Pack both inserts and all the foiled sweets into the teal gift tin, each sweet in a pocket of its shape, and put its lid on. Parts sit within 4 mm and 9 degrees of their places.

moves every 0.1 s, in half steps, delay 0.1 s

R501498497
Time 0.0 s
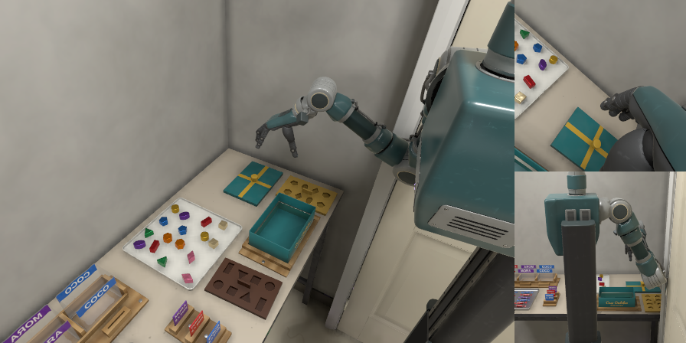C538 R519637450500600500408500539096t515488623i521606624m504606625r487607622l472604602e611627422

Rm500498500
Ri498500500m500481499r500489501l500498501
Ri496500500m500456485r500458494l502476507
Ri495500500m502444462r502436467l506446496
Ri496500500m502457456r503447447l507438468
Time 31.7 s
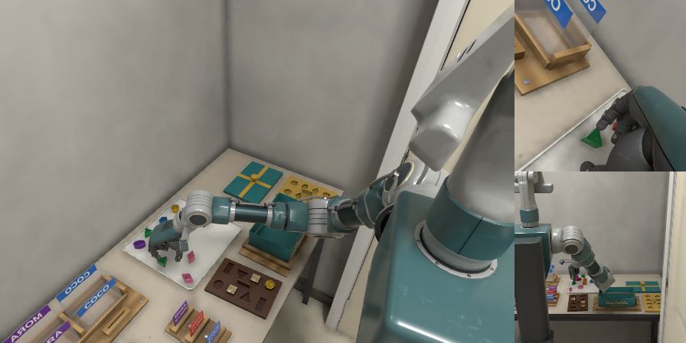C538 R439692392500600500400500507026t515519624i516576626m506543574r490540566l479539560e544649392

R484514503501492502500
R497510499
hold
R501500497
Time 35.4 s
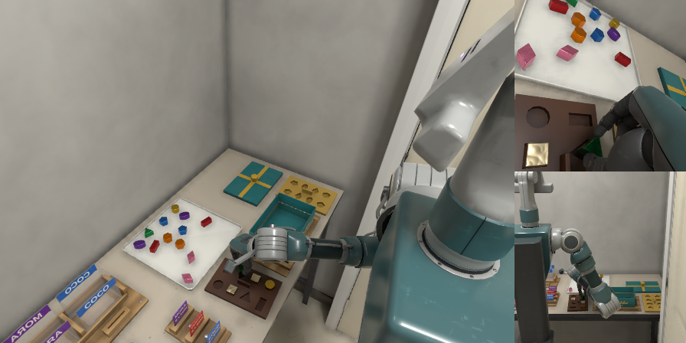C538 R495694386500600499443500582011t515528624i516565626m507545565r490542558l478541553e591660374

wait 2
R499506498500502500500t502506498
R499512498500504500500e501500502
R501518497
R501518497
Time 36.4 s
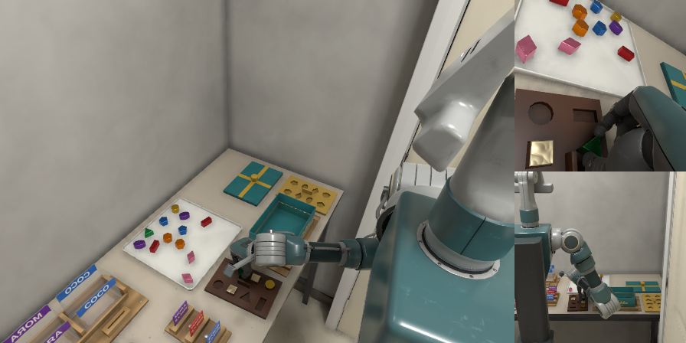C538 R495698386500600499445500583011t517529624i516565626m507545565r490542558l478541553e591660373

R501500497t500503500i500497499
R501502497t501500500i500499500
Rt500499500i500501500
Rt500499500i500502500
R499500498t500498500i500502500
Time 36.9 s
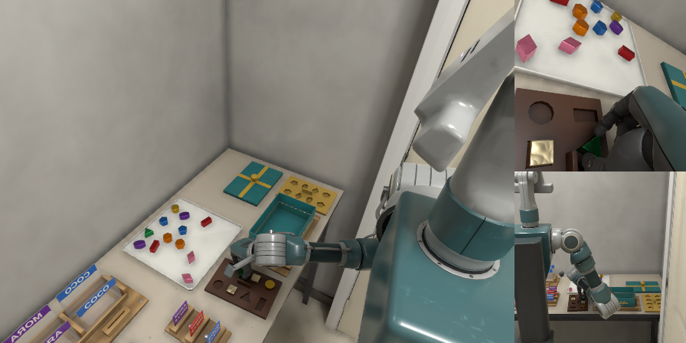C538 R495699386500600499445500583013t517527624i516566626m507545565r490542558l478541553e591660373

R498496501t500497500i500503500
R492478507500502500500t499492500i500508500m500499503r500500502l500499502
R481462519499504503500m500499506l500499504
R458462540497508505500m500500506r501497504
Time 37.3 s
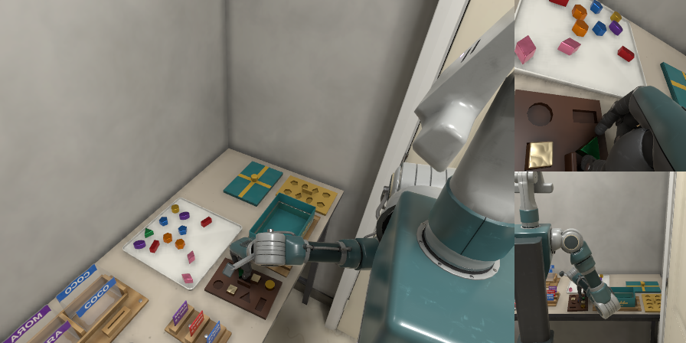C538 R494696387500600499445500584021t516522624i516572626m506544566r490542559l478541554e589660374

R440474563496514508500m500500506r500498504l500500503
R427484575495516510500t499499500
R426492576495516510500r500500502l500500502e430498524
R427496575497514509500m500500501r500500502
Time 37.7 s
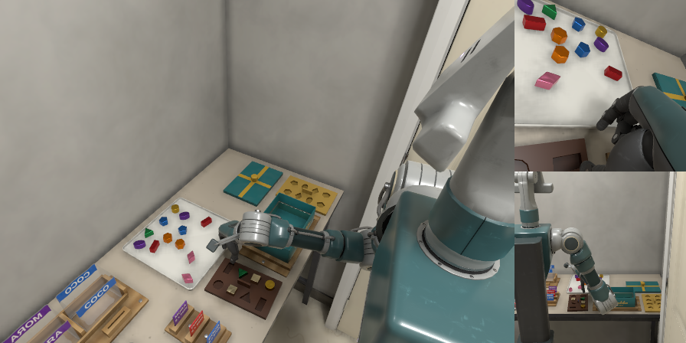C538 R481691400494600496453500588026t515519624i516575626m506544573r490540563l478540557e576661378

R428496577497516509500
R427496575497516511500l501499501
R427496574497516511500r500501501l501499501
R429496573497514511500
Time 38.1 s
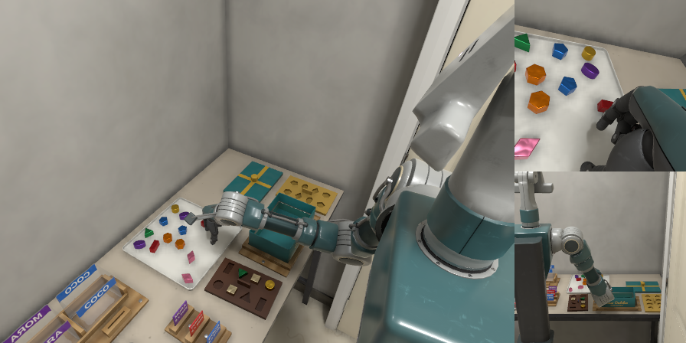C538 R466691416487599494463500593026t515518624i516575626m506544574r490540565l478540559e560659381

R427496575499516511500
R427498575499516511500
R429500575499516511500
R433500572499516511500
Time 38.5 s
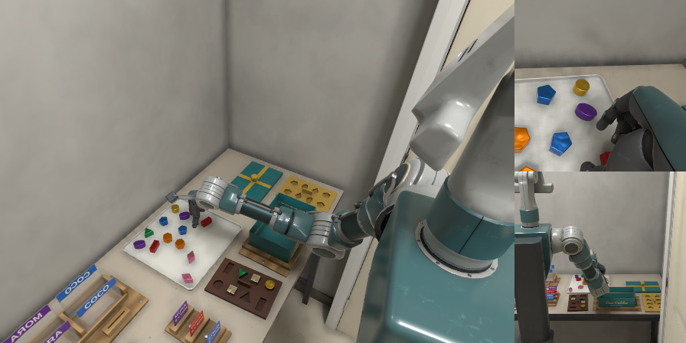C538 R450691432479598494473500596026t515518624i516575626m506544574r490540566l479539559e544654384

R435502567499516511500
R445506557499516511500
R459510544501514510500
R476514524501510508500
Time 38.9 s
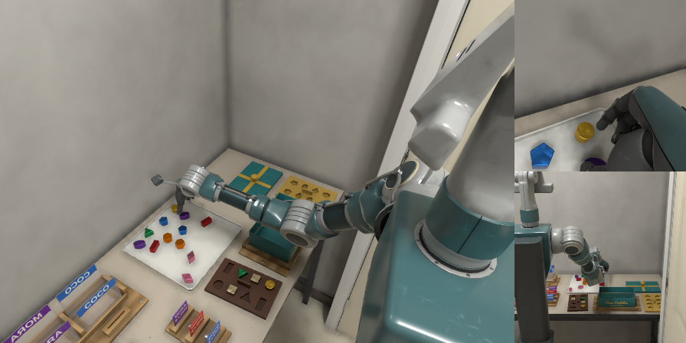C538 R438692445473596495482500598026t515518624i516575626m506544574r490540566l479539559e532648386

R490514509502506506500
hold
R501502497
hold
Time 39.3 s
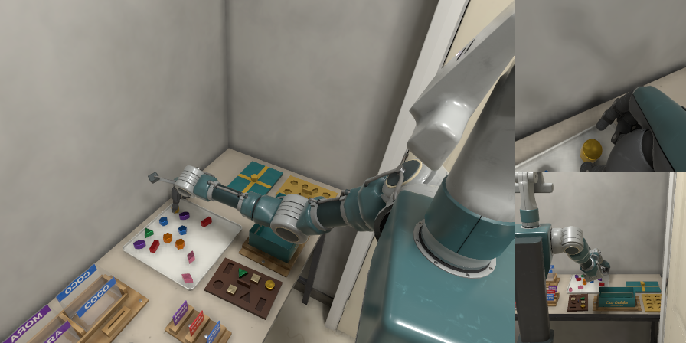C538 R435694449469595497487499599026t515518624i516575626m506544574r490540566l479539559e528645386

hold
R501510497500502500500t500505500i499495500
R503520497
R503522497i500494500
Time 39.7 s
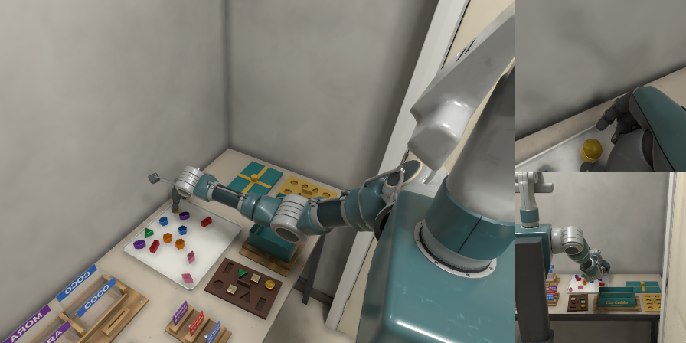C538 R435695449469595497488499599025t515519624i515575626m506544574r490540566l479539559e528645386

R501514497t500504500i500494500
R501506497t500503500i500494500
R501500497t500504500i500494500
Rt500504500i501493500
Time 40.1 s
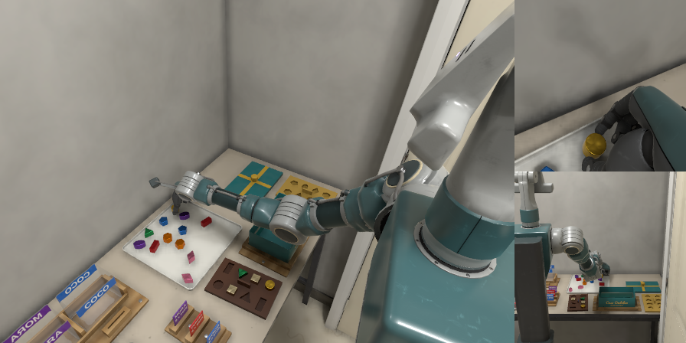C538 R435699449469595497488499599015t515525624i515566626m507544574r490540566l479539559e527645385

Rt500504500i501493500
Rt500502500i500496499
Rt501506498i501493497m500500498r500500498l500500498
Rm500500497r500500497
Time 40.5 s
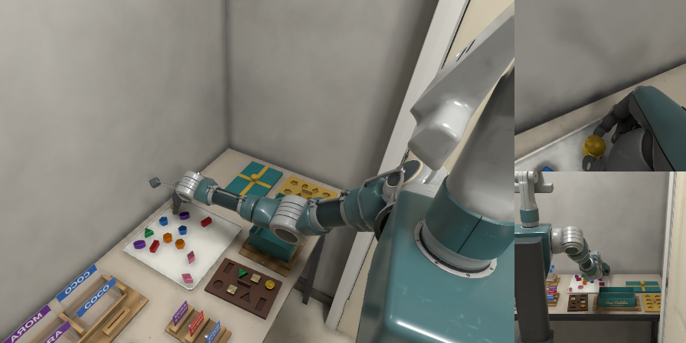C538 R435699449469595497488499599013t515526625i515563626m507544574r490540566l479539559e527645385

R501494497t500510498i501491498l501500497
R505474490500498500500i501492499m500500497r500500497
R512452479500494500500t500509499m500500497r500500497l501501498e526512509
R531450452500490500500i501491498m500500497l500500498e553530502
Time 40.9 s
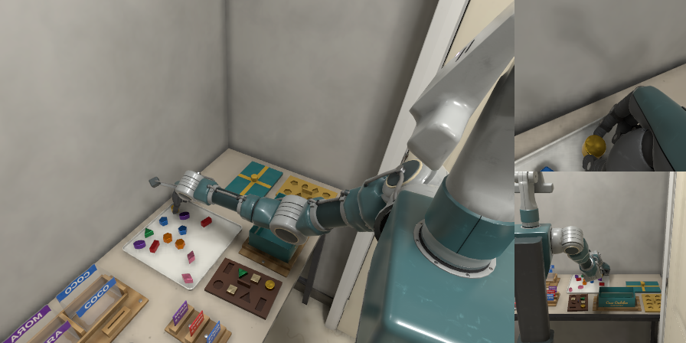C538 R435696448469595497487499599012t515527624i515563626m507544570r490540562l479539556e530646386

R546460427500486500500m500500497r500500497l500500498e571544492
R558478410499484498500
R556488407500484500500m500500497r500501498l500501498
R558498406498484501500
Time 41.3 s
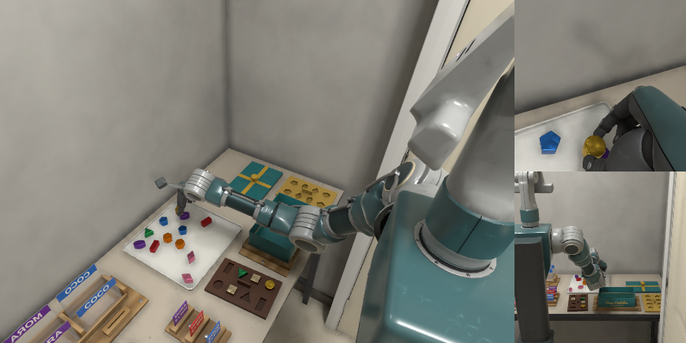C538 R443689435469595494479499598012t515527625i515562626m507544567r490540560l479540554e541654384

R558502406498484501500
R558502406499484498500r499501499
R558502406499482498500e573520479
R556502407500482500500e574514481
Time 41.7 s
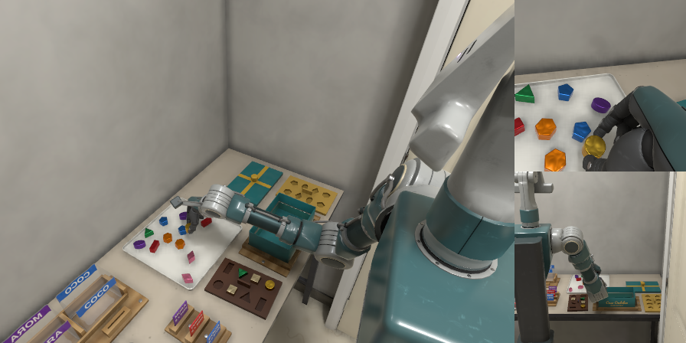C538 R455689416470595491469499595012t515527625i515562626m507544565r490541558l479541553e557661378

R559504408498484501500e573512479
R558504406498484501500
R556504407499484498500
R554506412500484500500
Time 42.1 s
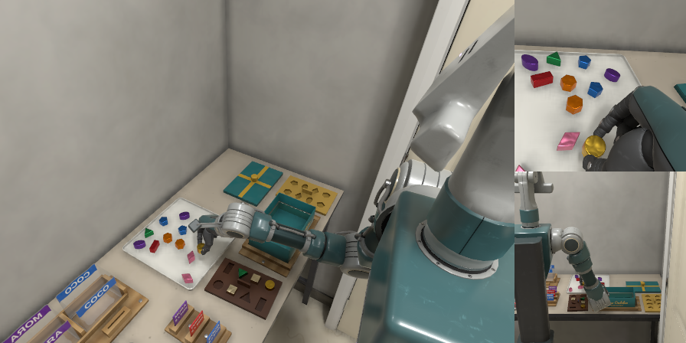C538 R468690395471595486456500590012t515527625i515562626m507544565r490541558l478541553e575664371

R551508417500484500500
R545512429500484500500
R534514443500484500500
R521518466500488500500
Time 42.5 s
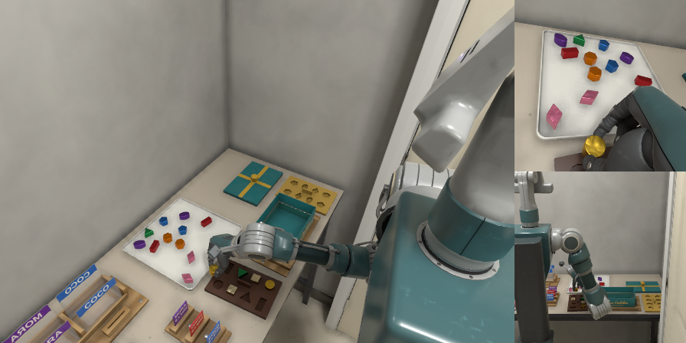C538 R478691379473595484447500585012t515527625i515562626m507544565r490541558l478541553e587664366

R510516484500492500500e516494510
R503510495e506496511
R499504498e502496506
hold
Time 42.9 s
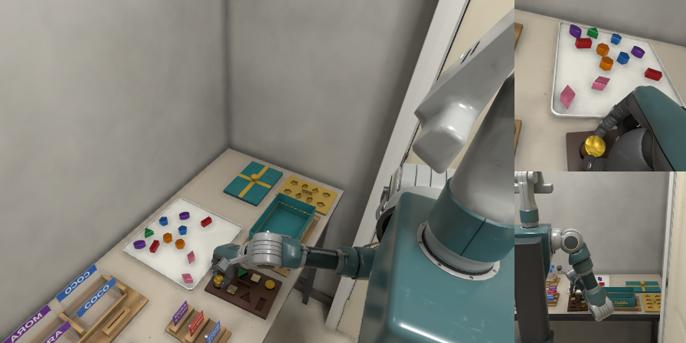C538 R480694376474595482443500582012t515527625i515562626m507544565r490541558l478541553e589663367

hold
R498504501
R497510503
R496518501
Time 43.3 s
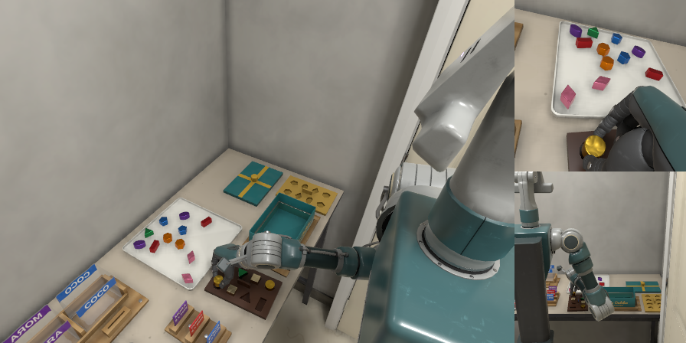C538 R479695376474595482443500582012t515527625i515562626m507544565r490541558l478541553e589663367

R499520498
Rt502509498i501492498r500501500
R501504497500500500500
hold
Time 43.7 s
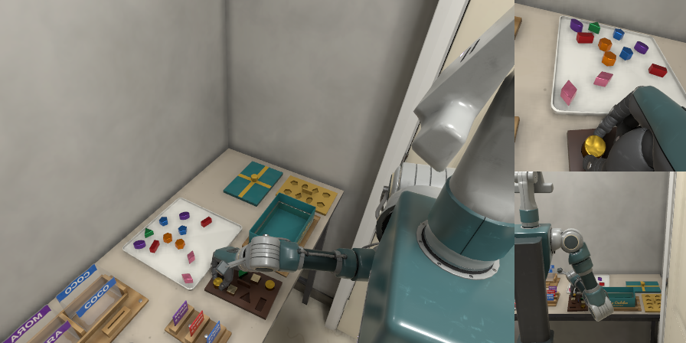C538 R479698377474595482443500582012t515527625i515563626m507544565r490542558l478541553e589663366

hold
R501500497t500506498i501494498
R501502497t500502500i500498500
Rt500499500i500501500
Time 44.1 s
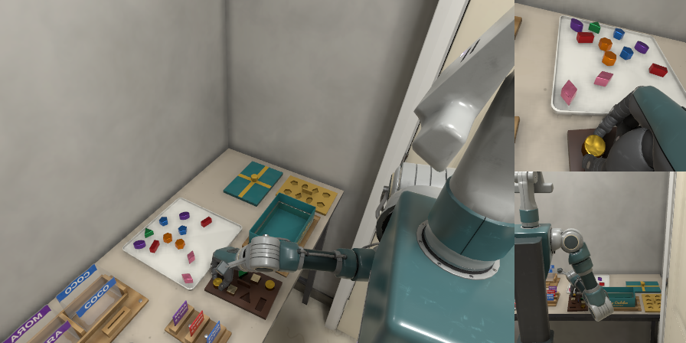C538 R479698377474595482443500582012t516527624i515563626m507544565r490542558l478541553e589663366

Rt500499500i500501500
Rt500499500i500502500
R500496500t500498500i499503500
R492476502501496497500t500495500i499508500m500500502r500499501l500500501
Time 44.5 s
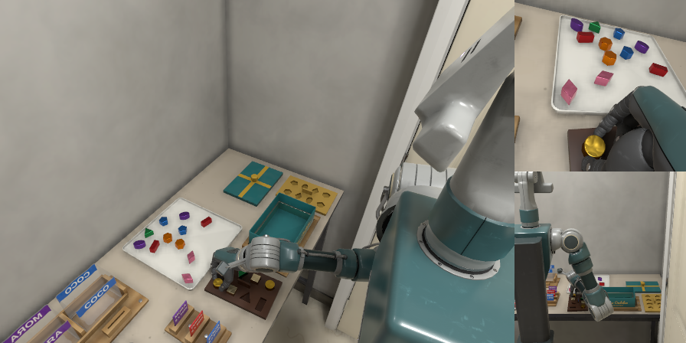C538 R479699377474595482443500582015t516524625i515564626m507544565r490542558l478541553e589663366

R482454510505488494500t500490500i500513499m500499505r500500503l500498503
R455450529510476491500t499493500i500509499m500500504r500501504l501498503
R429462548512466486500t499498499m499501504r500500504l501498503
R413476557515460483500m499500505l501499502
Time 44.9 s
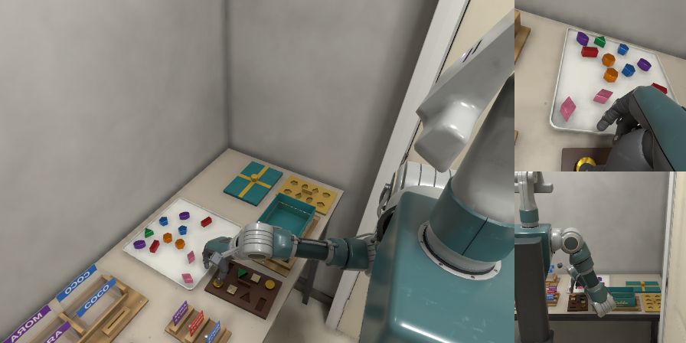C538 R473691381481597484434499575028t515516625i515576625m507543569r490542561l479539556e583662372

R409488558518458484500t500502500i500499500r500500502l500500502
R412496559519458486500r500500502
R411498558520460490500l500500501
R411500558522460491500l500500501
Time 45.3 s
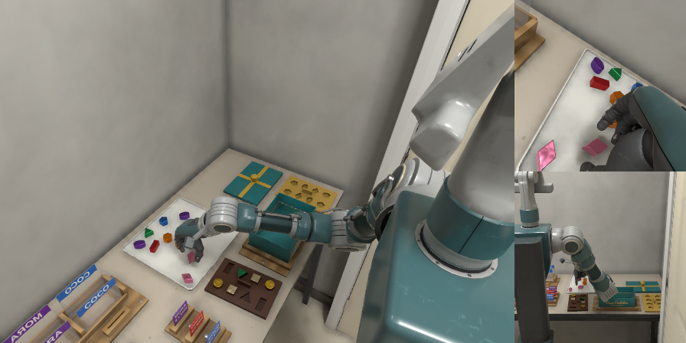C538 R453689396497600494413500550026t515518625i515575625m506543574r490542564l478538558e558654389

R411502558522460491500r500499501
R413504557523458493500l500501501
R413504557522458495500
R418506553524458497500r500499501
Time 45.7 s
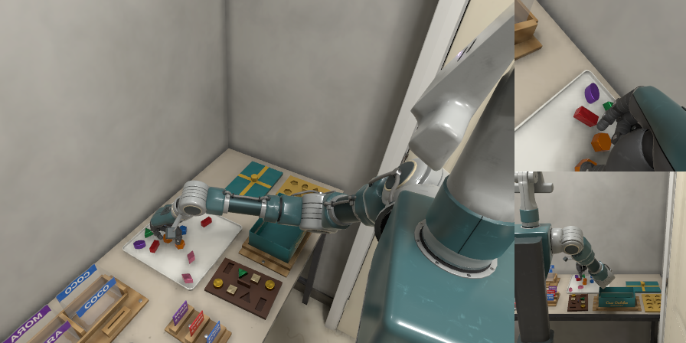C538 R438690407503600508403501526026t515518625i515575625m506543574r490541565l478539559e545648394

R423508549525458498500
R437512539525458500500
R451514530524462503500
R471518515518472503500
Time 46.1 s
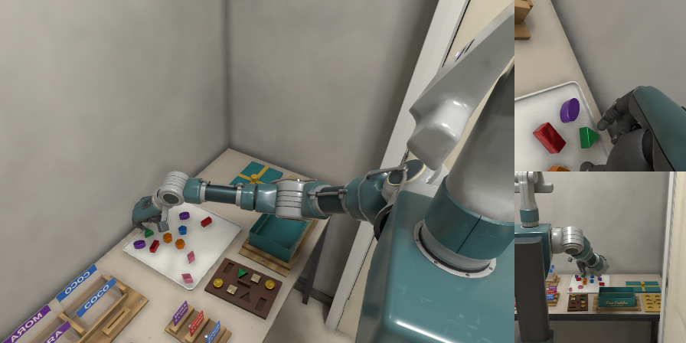C538 R422692419499596527400500494026t515518625i515575625m506543574r490540566l478539559e527637395

R487518504509482503500
hold
R501502497
hold
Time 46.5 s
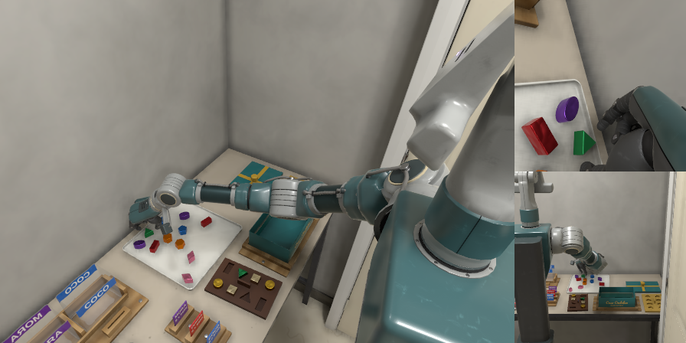C538 R419695420495595530401500486026t515518625i515575625m506543574r490540566l478539559e525636394

hold
R501510497502500499500t500503500i500497500
R501520497t500506500i500495500
R501522497i500495500
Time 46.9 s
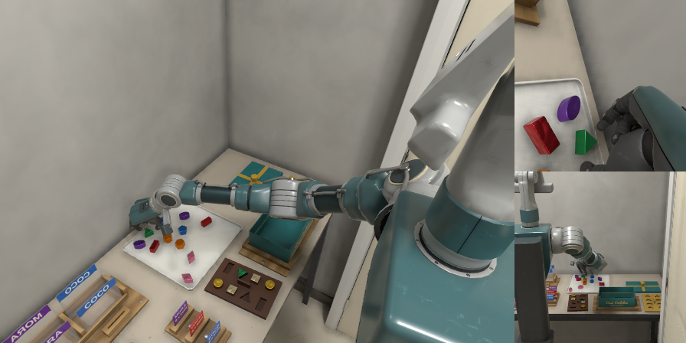C538 R420696420496595531401500486024t515520625i515574625m506543574r490540566l478539559e525636394

R501514497t500505500i500495500
Rt500505500i500495500
Rt500505500i500494500
R501498497t500505500i500494500
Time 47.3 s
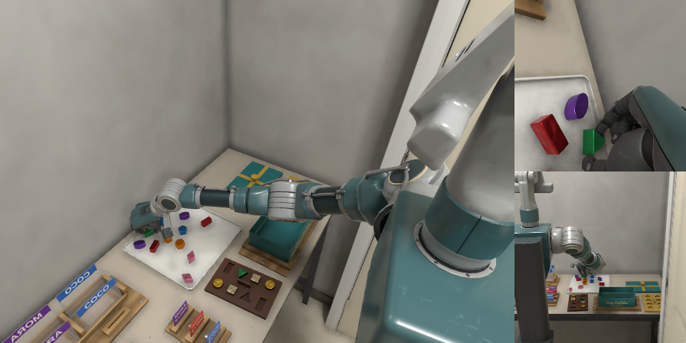C538 R419699420496595531401500486015t515526625i515569626m506543574r490540566l478539559e524637392

Rt500505500i500494500
Rt500503499i500496499
Rt500507498i501493498m500500498r500500497l501500498
Rm500500497
R503494495t500509498i501492498r500500497l501501497
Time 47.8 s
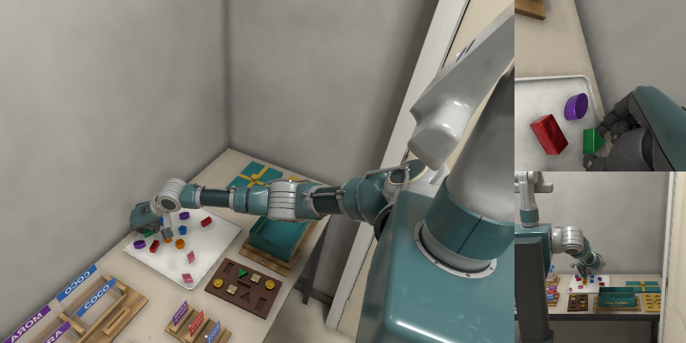C538 R419699420496595531401500486011t515528625i515565626m506543573r490540566l478539559e524637392

R508474491500504500500m500500497r500500497
R520452485500510500500t501509498m500500497r500500497l500500498
R546448467500518500500t501508498m500500497r500500497l500500498
R572458450500526500500
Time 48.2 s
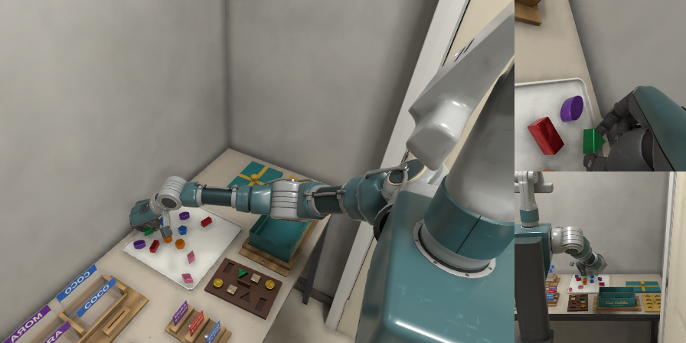C538 R421694419496595531401500489010t515529625i515565626m506543570r490540562l479540556e527638394

R588474439500532500500i501492498m500500497r500501498l500501498
R591484436500534500500e573538500
R592494433499534498500
R593498435499532498500m500501499r500501499
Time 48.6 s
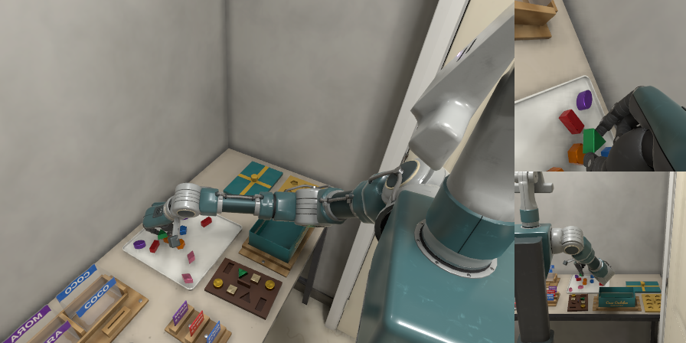C538 R437688408502595531400499509010t515529624i515565626m506543566r490541559l478541554e543645396

R593500435499532498500
R593500435499534498500
R593498435501534497500
R593500435501532497500
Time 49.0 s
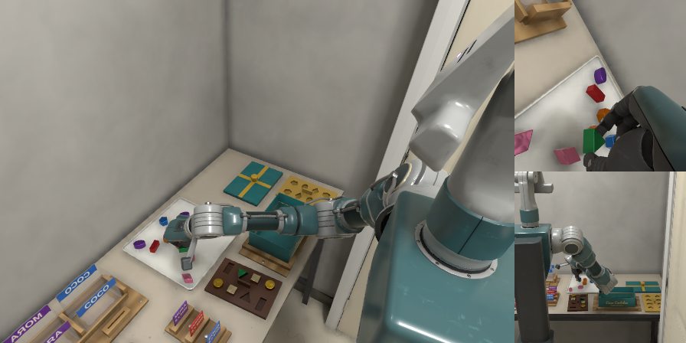C538 R458688394510595529406499535011t515529624i515565626m506544565r490542558l478541553e558654390

R592500433499532498500
R592500433499534498500e545524463
R593502435499534498500e542522461
R593504435501532497500e544522459
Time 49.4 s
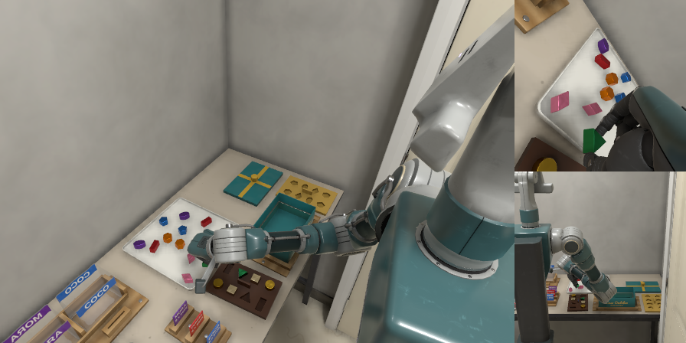C538 R475687383515595526415499553011t515529624i515565626m506544565r490542558l478541553e565658384

R589510436501532497500e542524453
R580514441501532497500e537520452
R565522454499534498500e530518450
R548526466499532498500e526520442
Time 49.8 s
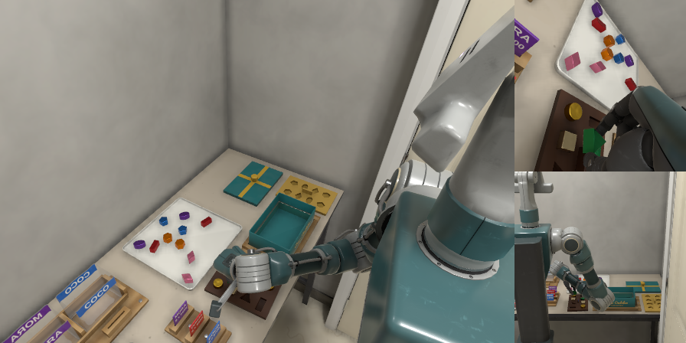C538 R494689369521595521431499573011t515529624i515565626m506544565r490542558l478541553e575663373

R527528479499524498500e519516446
R511524488500514500500e513512460
R503514497e507504481
hold
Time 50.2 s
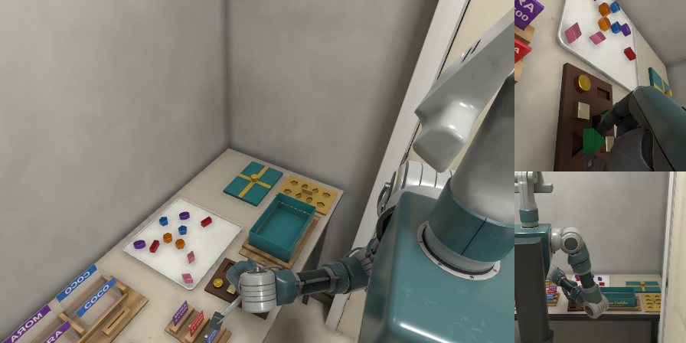C538 R499694366525595517443500582011t515529624i515565626m506544565r490542558l478541553e578666365

hold
hold
R501506496501496497500
R503512495501492497500
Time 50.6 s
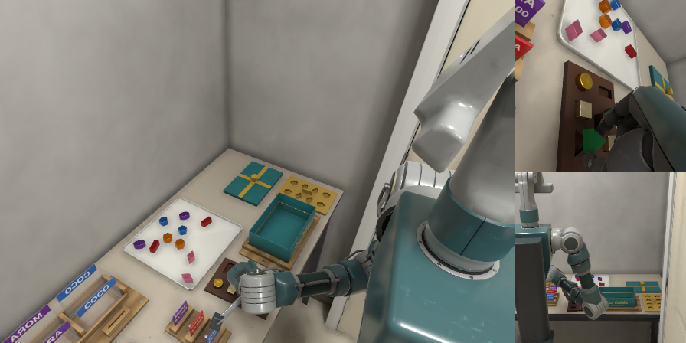C538 R499694366525595517443500582011t515529624i515565626m506544565r490542558l478541553e578666365

R501518497
R501520497
R501514497
hold
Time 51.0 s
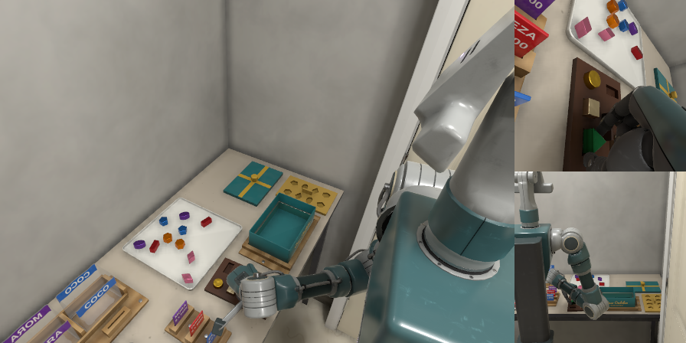C538 R499698366525595518440500580011t515529624i515565626m506544565r490542558l478541553e579666365

hold
R499500498t500506499i501494499
R499502498t500502500i500498500
Rt500499500i500501500
Rt500499500i500501500
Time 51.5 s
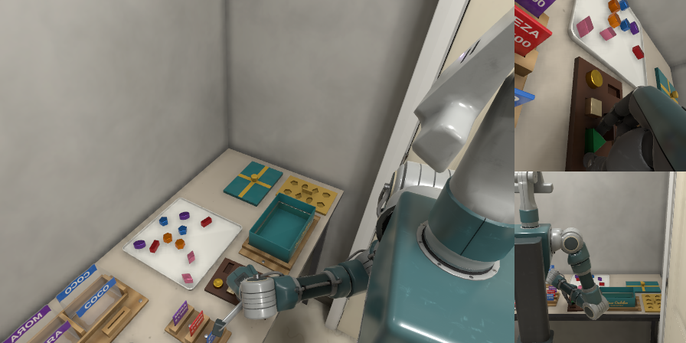C538 R499699366525595518440500580012t515529625i515566626m506544565r490542558l478541553e579666365

Rt500498500i500502500
R502496499t500498500i500502500
R497476505t500496500i500504500
R491454518499498503500i500502500m500500502r500500502l500500501
R473450548495496506500m500501503r500499504l500500502
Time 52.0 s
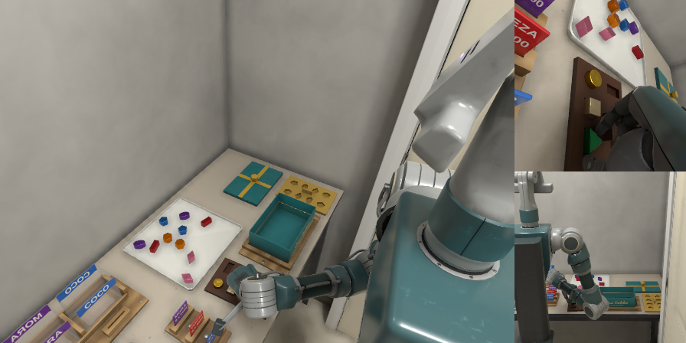C538 R499697366525595518440500580016t515526625i515569626m506544565r490542558l478541553e579665365

R460462578494494508500m500500506r500499504l500500503
R451478595493494511500m500500502r500499505l500500503
R448488600493494511500m500500502r500499503e487478557
R448496600492494509500m500500502r500500502l500500502e484478555
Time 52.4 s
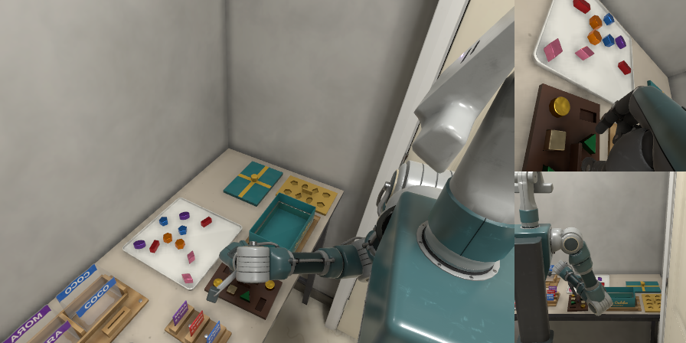C538 R492689380519597516437500578019t515524625i515570626m506544570r490540563l478541556e576663373

R448498600493494511500r500500502e483478552
R450502600493494511500m500500502l501498502e483478545
R450502600493494511500m500500502
R448502600493494511500m500500502l500499501
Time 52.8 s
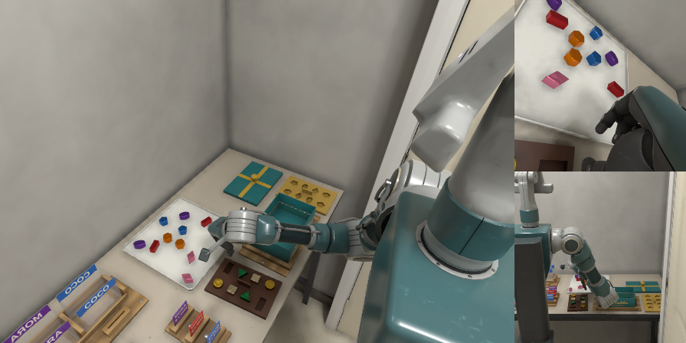C538 R481689401513599511434500575019t515523625i515570626m506544572r490540566l478540558e572659383

R447502599493494511500l500500501
R452504595493494511500m500500502
R458508585492494509500
R466510572492494509500
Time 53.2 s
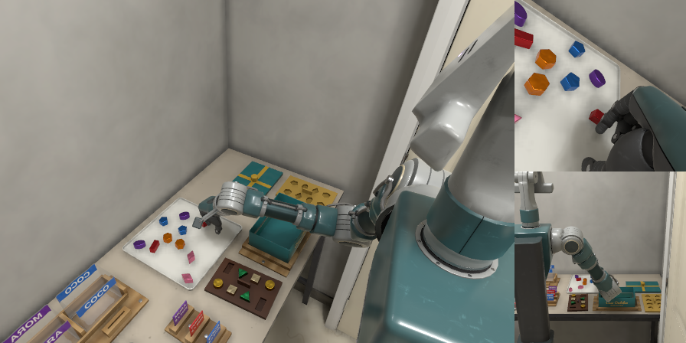C538 R470690421506600506431500572019t515523625i515570626m506544573r490540566l479539560e566654391

R473512555493494511500
R485516532
R493516513497498505500
R498510501
